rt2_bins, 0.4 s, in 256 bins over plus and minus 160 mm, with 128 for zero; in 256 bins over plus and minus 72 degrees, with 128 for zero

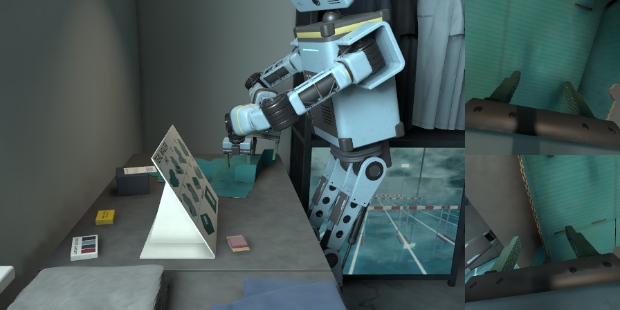R 255 -160 56, 15 7 -99, 92 -38 11, 80. L 383 -75 37, -10 -24 -97, -93 36 1, 76. Base. Camera 703 1601 540, -17 -95 -26, -99 17 1

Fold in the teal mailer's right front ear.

0 128 127 128 128 128 128 70 128 128 105 128 128 128 78 128 128 128
